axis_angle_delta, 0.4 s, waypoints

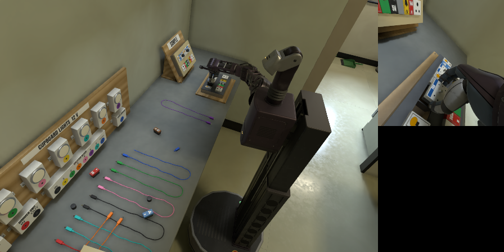R 354 -677 83, -1 1 -100, -13 -99 -1, 40, tips 12 13 105, 20 66 105, 5 66 105, -9 36 47, -18 35 43. Base. Camera 243 799 1026, 11 -71 -70, -96 -25 10

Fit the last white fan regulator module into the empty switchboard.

position: 0.0 -0.1 -1.3; rotation: -1.00 0.07 0.01 0.1; gripper: 2.5; thumb: 0.1 1.3 -0.2; index: -0.1 -0.7 -0.1; middle: 0.0 -0.5 -0.1; ring: 0.0 0.0 0.0; little: 0.0 -0.1 0.0
base: 0.0 0.0 0.0
